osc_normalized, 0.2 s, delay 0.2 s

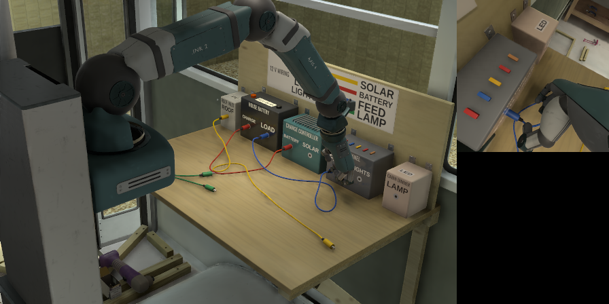R 720 -3 66, 29 58 -76, -5 -79 -62, 30, tips 16 16 107, 16 78 107, 6 44 74. Base. Camera -416 -890 806, 58 68 -44, 76 -65 1

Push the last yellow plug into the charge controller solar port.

[-0.145, -0.108, 0.042, -0.146, -0.087, 0.364, 0.37, 0.000, 0.000, 0.000, 0.000, 0.000, 0.000, 0.000, 0.000, 0.000, 0.000, 0.000, 0.000]
